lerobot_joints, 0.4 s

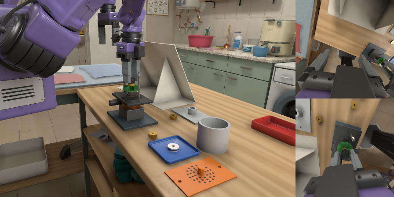R joints 147 30 44 119 -28 -75 159, 407 -117 156, 0 0 -100, -98 -20 0, 36. L joints 155 19 34 95 -3 -89 61, 490 146 259, 0 0 -100, 0 -100 0, 94. Torso joints 672. Base. Camera -65 -711 328, 65 70 -31, 74 -68 2
{"right_j1.pos": 146.7, "right_j2.pos": 29.6, "right_j3.pos": 44.4, "right_j4.pos": 119.1, "right_j5.pos": -28.1, "right_j6.pos": -75.2, "right_j7.pos": 158.8, "right_grip.pos": 38, "left_j1.pos": 154.7, "left_j2.pos": 18.6, "left_j3.pos": 34.1, "left_j4.pos": 94.6, "left_j5.pos": -3.5, "left_j6.pos": -89.3, "left_j7.pos": 61.4, "left_grip.pos": 100, "t1.pos": 671.7, "forward.pos": 0.0, "left.pos": 0.0, "turn_left.pos": 0.0}

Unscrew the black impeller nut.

{"right_j1.pos": 146.8, "right_j2.pos": 29.7, "right_j3.pos": 44.4, "right_j4.pos": 119.2, "right_j5.pos": -28.3, "right_j6.pos": -75.0, "right_j7.pos": 158.5, "right_grip.pos": 0, "left_j1.pos": 154.7, "left_j2.pos": 18.7, "left_j3.pos": 34.1, "left_j4.pos": 94.6, "left_j5.pos": -3.5, "left_j6.pos": -89.3, "left_j7.pos": 61.4, "left_grip.pos": 100, "t1.pos": 671.7, "forward.pos": 0.0, "left.pos": 0.0, "turn_left.pos": 0.0}
